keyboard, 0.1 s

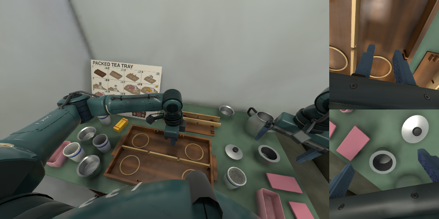R 388 374 208, 0 100 1, -74 0 67, 110. L 42 446 285, 9 100 -2, 23 0 97, 32. Base. Camera 526, 0 69 73, 100 0 0

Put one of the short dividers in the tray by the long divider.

L> d18 r3 w20 k1 l2
